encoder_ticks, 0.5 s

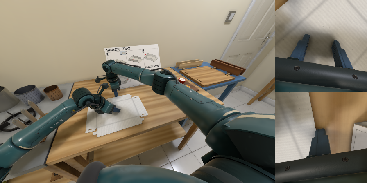R joints 83 8 -81 47 77 -90 -53, 610 -82 13, 4 -3 -100, 100 4 4, 0. L joints 59 20 -64 100 -124 72 10, 489 -48 17, 30 -50 -81, -86 -52 0, 50. Torso joints 280. Base. Camera 107 -33 421, 73 -30 -62, -39 -92 0
2987,2134,1128,2586,2919,1021,1442,0,2714,2280,1315,3190,641,2863,2165,50,280,0,0,2048

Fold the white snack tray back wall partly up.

2972,2190,1167,2629,2980,1051,1419,0,2713,2277,1312,3177,644,2862,2158,50,278,0,0,2048
